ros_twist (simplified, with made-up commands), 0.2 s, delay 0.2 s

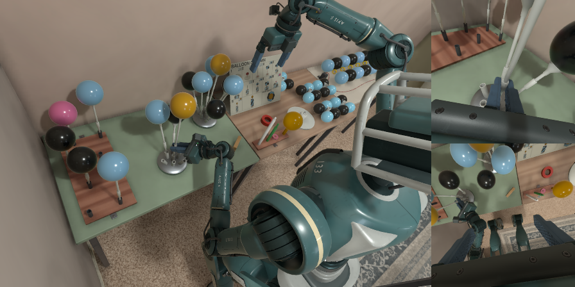R 477 -54 469, 0 0 -100, 0 -100 0, 110. L 514 214 103, 68 55 -49, 64 -77 1, 10. Base. Camera 43 534 908, 41 -47 -78, -51 -83 23

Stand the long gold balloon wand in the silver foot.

right_twist: {linear: {x: 0.000, y: 0.000, z: 0.000}, angular: {x: 0.00, y: 0.00, z: 0.00}}
right_gripper: {position: 0.110}
left_twist: {linear: {x: 0.001, y: -0.004, z: -0.022}, angular: {x: 0.00, y: 0.00, z: 0.00}}
left_gripper: {position: 0.006}
cmd_vel: {linear: {x: 0.000, y: 0.000}, angular: {z: 0.00}}
